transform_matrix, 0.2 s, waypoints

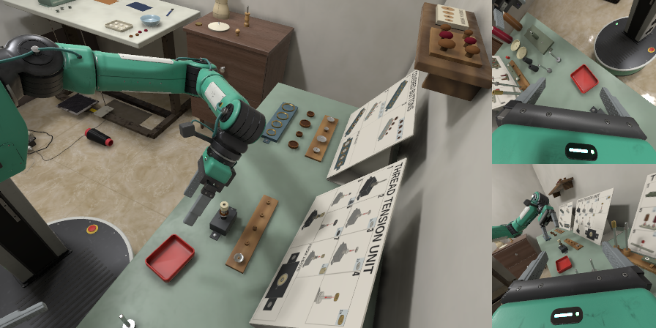R 551 -38 207, 30 95 -7, 94 -30 -17, 110. L 516 276 189, -12 -65 -75, -66 61 -43, 110. Camera 795 40 695, -37 59 -72, 79 60 8
right matrix: 0.183 0.938 0.296 0.551 0.018 -0.304 0.952 -0.038 0.983 -0.169 -0.073 0.207; gripper: 0.110
left matrix: -0.737 -0.665 -0.119 0.516 -0.447 0.612 -0.652 0.276 0.507 -0.428 -0.748 0.189; gripper: 0.110

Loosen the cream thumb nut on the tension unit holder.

right matrix: 0.182 0.938 0.296 0.551 0.018 -0.304 0.952 -0.038 0.983 -0.168 -0.072 0.207
left matrix: -0.907 -0.416 -0.057 0.523 -0.386 0.880 -0.276 0.333 0.165 -0.228 -0.960 0.160
